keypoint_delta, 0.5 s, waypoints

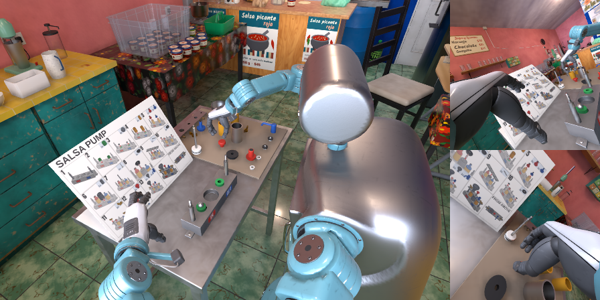R -43 616 852, 0 100 -1, -85 0 52, 32, tips 15 23 124, 21 70 125, 4 71 125. L -197 554 415, 9 77 64, 40 56 -73, 96, tips 15 12 123, 21 -106 124, 4 -106 125. Base. Camera 730, -2 63 77, 100 3 0

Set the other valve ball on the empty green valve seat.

R575520649490499495513499510t500500500i500499500m500500500 L500500500 B500500500
